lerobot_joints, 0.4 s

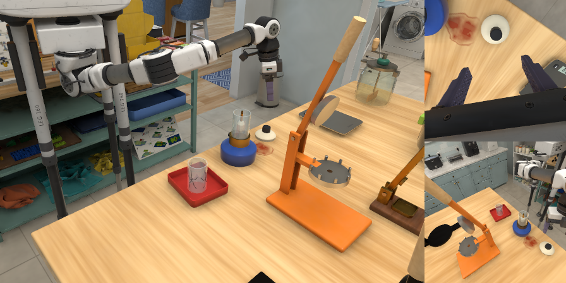R joints -30 108 -85 61 -81 94 -144, 549 586 1089, 7 16 -99, -84 55 3, 78. Torso joints 628. Camera 1431 -127 1565, -74 41 -53, 46 89 4
{"j1.pos": -29.7, "j2.pos": 107.7, "j3.pos": -84.7, "j4.pos": 61.3, "j5.pos": -81.3, "j6.pos": 94.1, "j7.pos": -144.1, "grip.pos": 70, "t1.pos": 627.6}

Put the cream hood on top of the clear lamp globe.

{"j1.pos": -35.4, "j2.pos": 101.0, "j3.pos": -89.1, "j4.pos": 54.0, "j5.pos": -82.0, "j6.pos": 94.7, "j7.pos": -151.3, "grip.pos": 70, "t1.pos": 627.6}
